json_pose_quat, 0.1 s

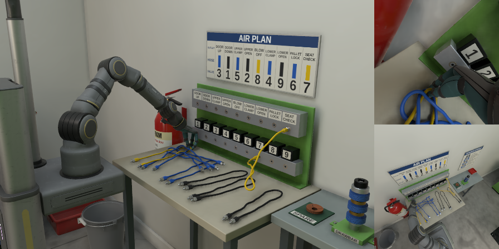R 596 73 867, 0 -7 -100, 99 -17 1, 0, tips 13 32 106, 19 44 106, 3 44 106. Base. Camera -355 -1158 1426, 58 77 -28, 80 -60 0
{"arm": {"position": [0.596, 0.073, 0.867], "rotation": [0.029, 0.763, 0.645, -0.023], "gripper": 0.000, "thumb": [0.013, 0.032, 0.106], "index": [0.019, 0.044, 0.106], "middle": [0.003, 0.044, 0.106]}, "base": [0.000, 0.000, 0.000]}

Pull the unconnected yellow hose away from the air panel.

{"arm": {"position": [0.596, 0.073, 0.870], "rotation": [0.034, 0.762, 0.647, -0.015], "thumb": [0.020, 0.082, 0.072], "index": [0.014, 0.013, 0.085], "middle": [0.005, 0.026, 0.095]}}
